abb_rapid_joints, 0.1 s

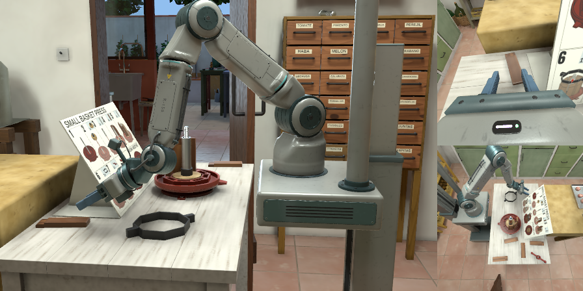R joints -26 44 11 121 -133 52 -20, 596 231 73, 85 -5 -52, -5 -100 1, 49. Torso joints 516. Base. Camera 139 1315 456, 11 -97 -21, -99 -11 0
MoveAbsJ [-25.5,44.3,11.1,120.6,-133.1,52.3,-20.5], vmax, fine, tool0;
g_MoveTo 48.6;
Set_torso [516.1];
Set_base [0.0,0.0,0.0];

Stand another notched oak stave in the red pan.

MoveAbsJ [-25.1,45.2,10.9,120.1,-134.1,52.4,-20.0], vmax, fine, tool0;
